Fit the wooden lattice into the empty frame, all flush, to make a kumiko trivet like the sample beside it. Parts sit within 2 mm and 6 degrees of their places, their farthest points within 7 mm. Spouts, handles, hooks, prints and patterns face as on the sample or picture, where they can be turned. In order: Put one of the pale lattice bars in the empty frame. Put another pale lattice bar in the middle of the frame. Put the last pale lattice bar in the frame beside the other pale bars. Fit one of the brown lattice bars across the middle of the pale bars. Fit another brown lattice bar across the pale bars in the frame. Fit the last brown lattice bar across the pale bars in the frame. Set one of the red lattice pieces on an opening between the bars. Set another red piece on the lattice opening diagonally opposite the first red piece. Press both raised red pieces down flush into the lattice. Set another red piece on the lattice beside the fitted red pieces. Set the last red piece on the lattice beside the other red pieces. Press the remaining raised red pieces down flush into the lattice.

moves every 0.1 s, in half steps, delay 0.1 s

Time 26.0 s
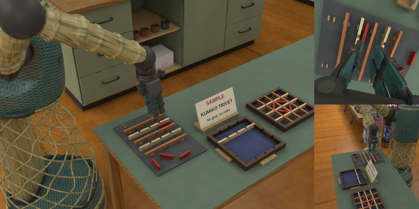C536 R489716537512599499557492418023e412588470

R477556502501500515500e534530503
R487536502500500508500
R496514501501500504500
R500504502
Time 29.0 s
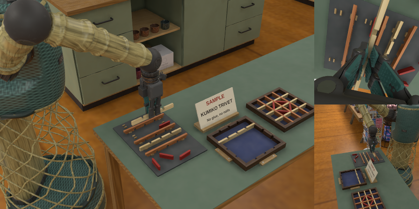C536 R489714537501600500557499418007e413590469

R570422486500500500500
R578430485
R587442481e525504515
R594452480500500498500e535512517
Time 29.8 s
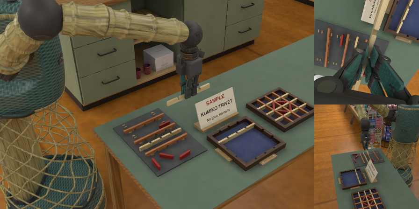C536 R525688529500600501557500418007e423591476

R604518478e564538535
R602528478e568546536
R596544478e568554536
R592556480e566560536
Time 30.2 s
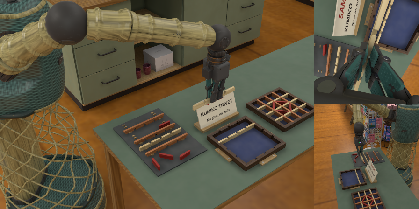C536 R547691524501600502557501418007e437599484

R583568482e563566533
R575576484
R564588486499500496500
R555592489
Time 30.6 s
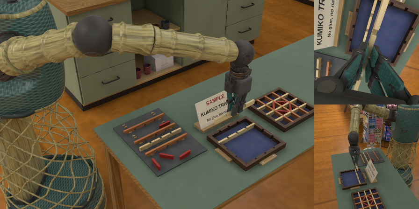C536 R565705520501600502557501418007e452614492

R543592490
R530586494e532562515
R517564497e519548506
R509540498
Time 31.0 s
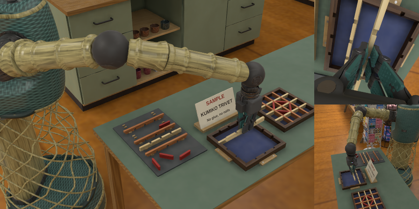C536 R575724518502600502557501418007e461628497

R504516501
R500504502
hold
hold
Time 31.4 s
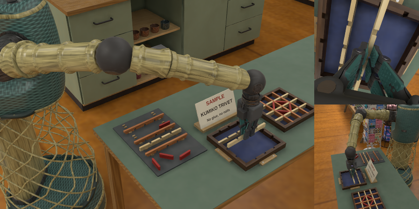C536 R577729517503600502557500418007e462632498

R498506500
R498514500
R498514502
R500508502
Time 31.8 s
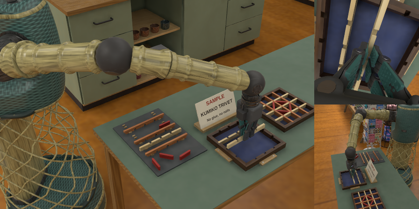C536 R576731517503600502557500418007e462633498

R498504500
R496504497
R496504497500500502500
R496508499497500504500
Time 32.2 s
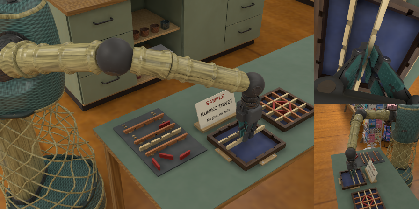C536 R576732517502600501557500418007e463633498

R498508500497502504500
R498508500
R498514498
R498518500
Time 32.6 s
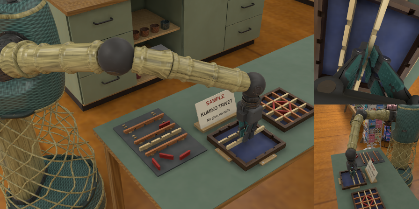C536 R576733517500600500557500418007e464634500

R498516500
R498512500
hold
hold
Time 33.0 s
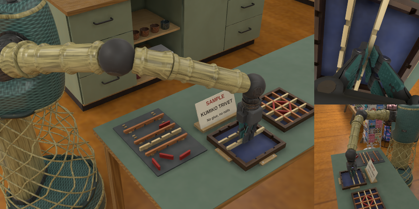C536 R576734517500600500557500418007e464635500

R498518500
R498528500
R500530500
R500528500500500500500
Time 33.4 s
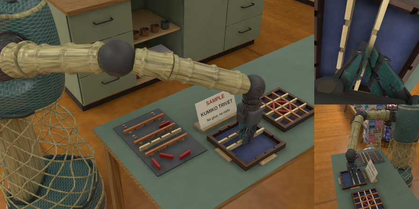C536 R576736517500600500557500418007e465636500

hold
hold
R498512500
R500504500
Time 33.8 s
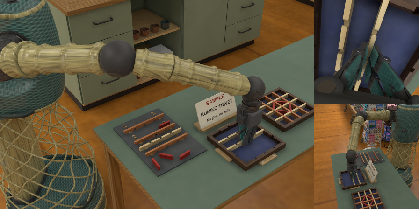C536 R576737517500600500557500418007e465636501

R500502500
R500500500500500500513
hold
hold
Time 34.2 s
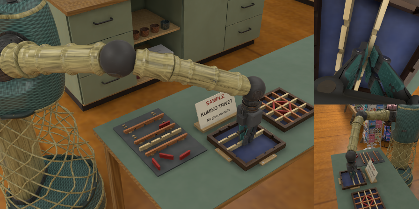C536 R576737517500600500557500418012e465636501

hold
R500492502
R500470502
R496450501500500498500
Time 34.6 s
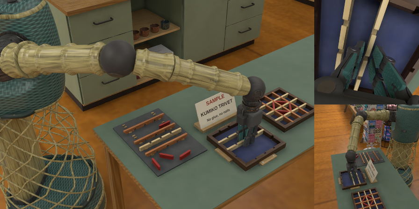C536 R576737517500600500557500418020e465636501

R485452501498500489500e475454473
R475468501496500481500e460444457
R461474500495500473500
R446472503496500467500
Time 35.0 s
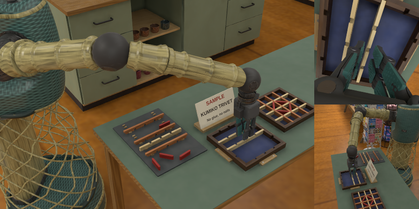C536 R574728517508600498557494418020e459626495

R429472506495500464500
R417476508494500468503e425404469
R407482508495500475500e429410480
R399488506498500481500e434414495
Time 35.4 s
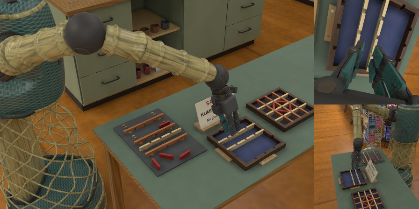C536 R560722518533594494553476418023e443605487

R393492507498500489500e438424502
R390494509e445438499
R393500507499500506500e449454492
R393506505500500512500e453468482
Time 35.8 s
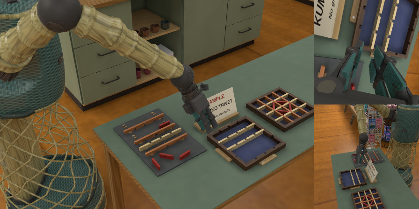C536 R537720519543590492550469419023e429588486

R393512505502500521500e457486471
R397514506505500527500e463502462
R407520506505500534500e473518454
R417524506505500536500e485532454
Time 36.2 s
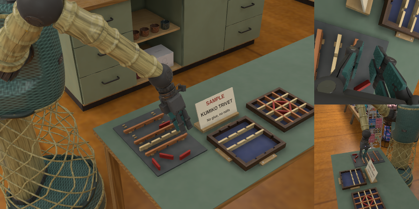C536 R513722521532595494553477419023e419584481

R432528505507500536500
R444530503507500534500
R463522503505500525500
R479516504503500517500
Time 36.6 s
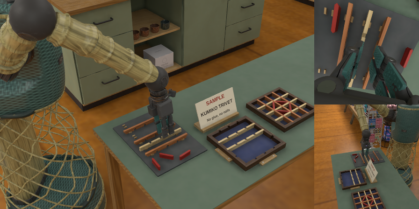C536 R498727521508600499557494418023e417590472

R491508502
R498502502501500504500
hold
hold
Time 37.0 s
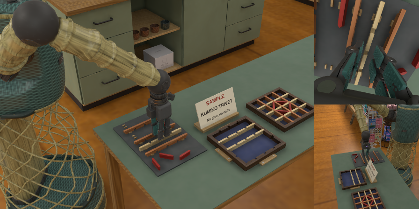C536 R495729522500600500557500418023e418593471

R500508502
R498520502498500500500
R498528500
R500530500e516516501
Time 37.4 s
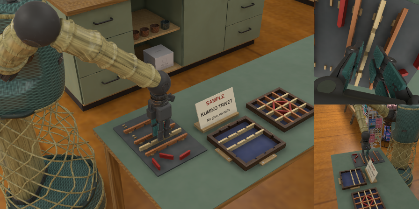C536 R495731522500600500557500418023e420593472

R500520500e511514498
R500508500
R500502502
hold
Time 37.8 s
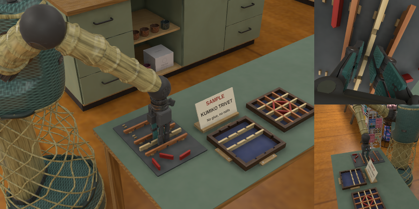C536 R495736521500600500557500418023e422595472

hold
R500498500500500500477
hold
hold
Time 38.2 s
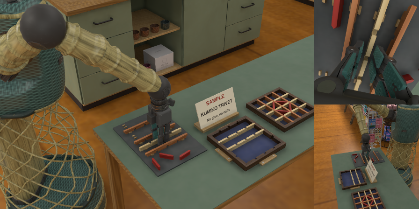C536 R495736522500600500557500418019e422595472

hold
hold
hold
R500484500
R502466500
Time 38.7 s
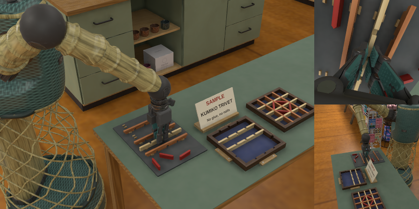C536 R495736522500600500557500418007e422595472

R516450499
R538442495
R561446492e502504498
R578454487
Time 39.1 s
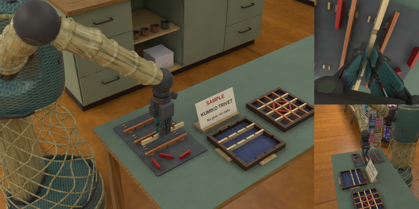C536 R499726521500600500557500418007e419592472

R591464486500500498500
R596472487
R598480487500500498500e545528517
R601484486e549534518
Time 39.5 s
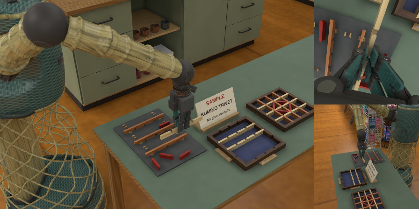C536 R517718518500600500557500418007e425595475

R602492482e552536525
R601496484501500496500e555538529
R603500486e556542534
R603502486e560548537
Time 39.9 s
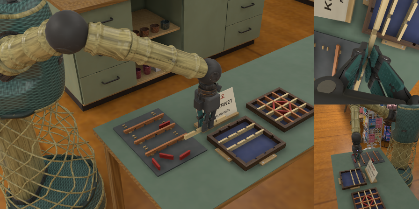C536 R539716514500600501557501418007e437604480

R601510486
R601516486
R599524485499500496500
R595530486
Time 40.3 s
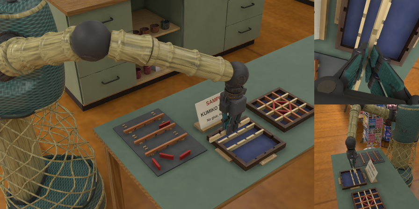C536 R562718511501600502557501418007e451615489

R582540488
R569544489e547582540
R546538493e531564527
R525526495e517536518
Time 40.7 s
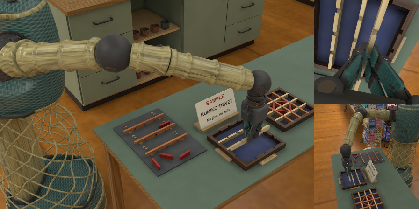C536 R580726508501600502557501418007e463633500

R510510500
R504500503500500498500
hold
hold
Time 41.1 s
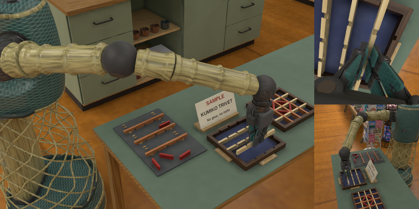C536 R583729508503600502557500418007e466638502

R498506498
R498512500
R500512500
R500510500
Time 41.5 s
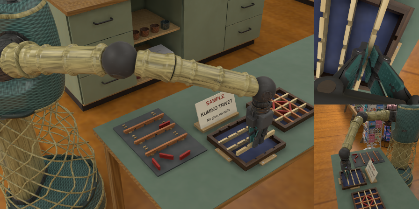C536 R583731507503600502557500418007e466638502

R498504500
R496502499
R496504497498500502500
R498506500497500505500
